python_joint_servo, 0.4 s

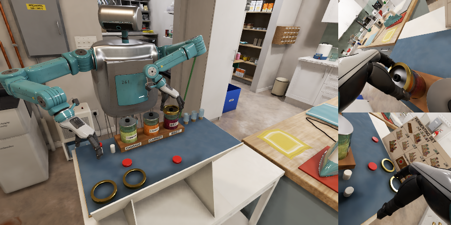R joints 72 70 -69 104 84 -54 -2, 503 -319 1025, 0 0 -100, 83 56 0, 96, tips 15 -12 123, 21 101 126, 4 106 125. L joints 115 13 -111 115 87 -103 153, 405 107 1052, -2 4 -100, -55 -83 -2, 83, tips 15 2 125, 21 -95 126, 4 -96 126. Torso joints 356. Base. Camera 1086 -331 1480, -74 46 -49, 51 86 4
right.servo_j([1.263, 1.228, -1.200, 1.819, 1.465, -0.947, -0.038])
right.gripper.move(0.096)
right.move_thumb(0.015, -0.012, 0.123)
right.move_index(0.021, 0.101, 0.126)
right.move_middle(0.004, 0.106, 0.125)
left.servo_j([2.008, 0.220, -1.944, 1.999, 1.511, -1.790, 2.672])
left.gripper.move(0.083)
left.move_thumb(0.015, 0.002, 0.125)
left.move_index(0.021, -0.095, 0.126)
left.move_middle(0.004, -0.096, 0.126)
torso.move(0.356)
base.move(0.000, 0.000, 0.000)

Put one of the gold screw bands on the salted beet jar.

right.servo_j([1.263, 1.227, -1.200, 1.818, 1.465, -0.946, -0.039])
right.move_thumb(0.015, -0.013, 0.123)
right.move_index(0.021, 0.105, 0.124)
left.servo_j([2.035, 0.316, -1.971, 2.175, 1.301, -1.664, 2.434])
left.gripper.move(0.068)
left.move_thumb(0.015, -0.007, 0.127)
left.move_index(0.020, -0.088, 0.127)
left.move_middle(0.004, -0.092, 0.126)
